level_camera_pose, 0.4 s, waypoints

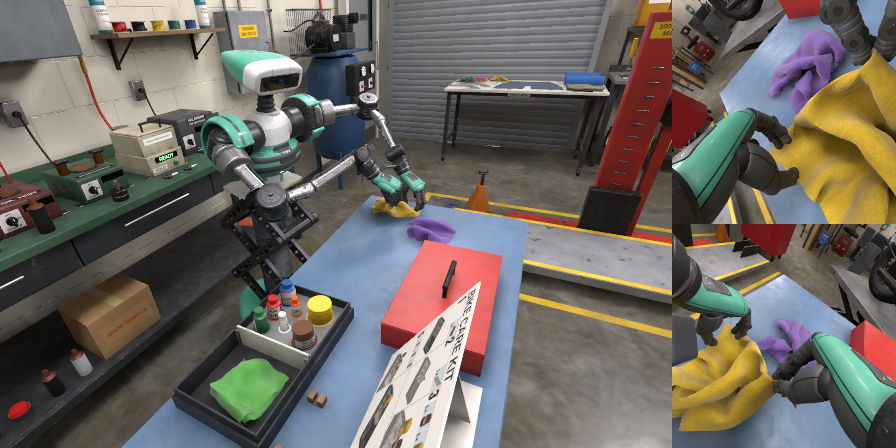R 172 575 1158, 7 98 19, 95 0 -30, 0, tips 14 38 126, 22 50 126, 7 50 125, -10 43 56, -22 42 51. L 269 648 1259, 0 100 0, -69 0 73, 34, tips 15 -22 124, 24 -71 125, 6 -71 125, -10 -40 66, -22 -39 60. Base. Camera 663, -3 49 87, 100 5 0
R543644539507598519595500470000t500500500i500500500m500500500r500500500l500500500 L567662565500600500431500573034t500500500i500500500m500500500r500500500l500500500 B500500500

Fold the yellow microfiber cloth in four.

Rt504533485i497485494m498487493 L567662565502600497431503573034m500499500
